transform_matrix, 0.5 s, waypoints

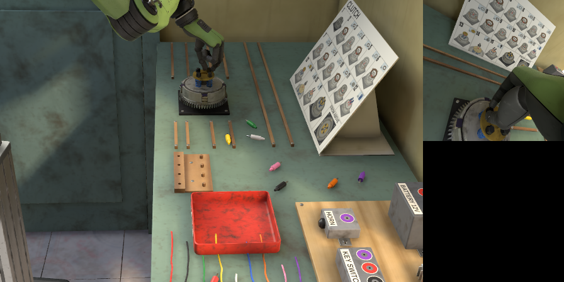R 389 -530 107, -2 0 -100, -23 -97 1, 0, tips 15 36 123, 16 57 124, 7 43 73, -10 40 64. Base. Camera -1140 -618 814, 85 4 -53, 7 -100 3
matrix: 0.972 -0.235 -0.019 0.389 -0.235 -0.972 -0.003 -0.530 -0.018 0.007 -1.000 0.107; gripper: 0.000; thumb: 0.015 0.036 0.123; index: 0.016 0.057 0.124; middle: 0.007 0.043 0.073; ring: -0.010 0.040 0.064
base: 0.000 0.000 0.000

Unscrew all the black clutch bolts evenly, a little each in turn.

matrix: 0.684 0.705 -0.187 0.390 0.662 -0.708 -0.245 -0.531 -0.305 0.044 -0.951 0.106; thumb: 0.018 0.058 0.115; index: 0.019 0.038 0.116; middle: 0.007 0.043 0.067; ring: -0.010 0.041 0.059
base: 0.000 0.000 -0.001
